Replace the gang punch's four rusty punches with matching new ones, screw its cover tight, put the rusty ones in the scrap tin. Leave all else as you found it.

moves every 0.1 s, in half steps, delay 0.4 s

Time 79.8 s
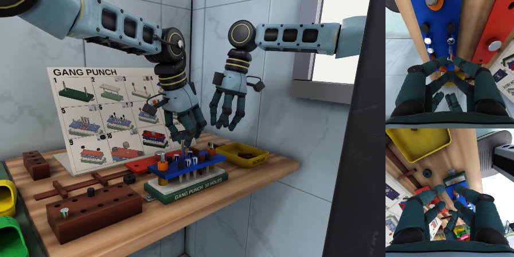C515 R518537419481598494531500405016t519484631i519516631m481516631r481484631e593479384 L496543405526594523434500575007t518511630i519488630m481495630r481505630e441474329

L500502496
L498496497
L499492498
L499490498
hold
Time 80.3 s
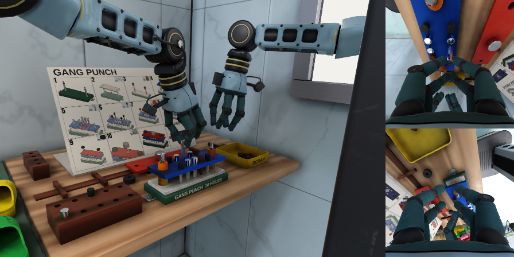C515 R518537419481598494531500405016t519484631i519516631m481516631r481484631e593479384 L496543405526594523434500575007t518511630i519488630m481495630r481505630e441474329

L501492497
hold
hold
hold
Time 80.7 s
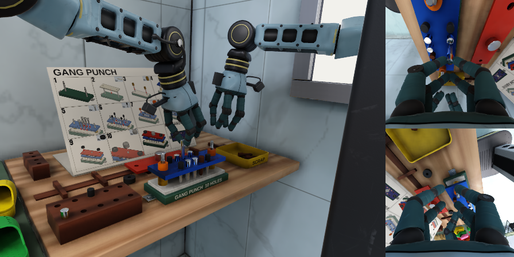C515 R517537420481598494531500405016t519484631i519516631m481516631r481484631e593479384 L496542405526594523434500575007t519511630i519488630m481495630r481505630e441473329

L499504498t500486494i500524487
L501508497
L501512497
L501512497
L501508497
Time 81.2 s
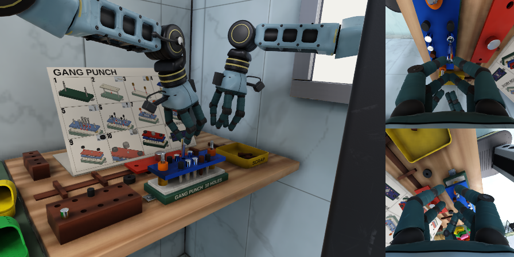C515 R518537419481598494531500405016t519484631i519516631m481516631r481484631e593479384 L496542405526594523434500575007t519511630i519488630m481495630r481505630e441473329

L501504497
hold
hold
L501506497t500483492i500528483m500525484r500475484
